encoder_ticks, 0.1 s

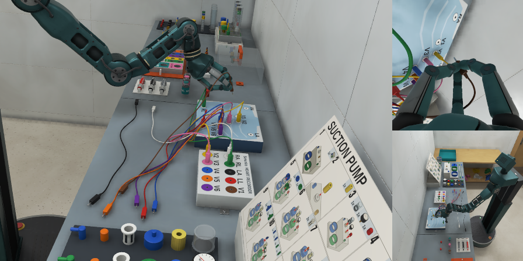R joints -6 39 90 -9 -112 24, 692 -5 150, 79 -31 -53, 49 -20 85, 2, tips 0 -3 150, 11 6 151, -11 7 151. Torso joints 628. Base. Camera 242 -1289 705, 23 85 -48, 97 -22 9
1975,2487,3067,1950,776,2320,2,0,-3,150,11,6,151,-11,7,151,628,0,0,2048

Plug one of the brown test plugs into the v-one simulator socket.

1978,2531,2963,1908,771,2244,11,0,12,140,-13,-8,134,13,-7,134,628,0,0,2048
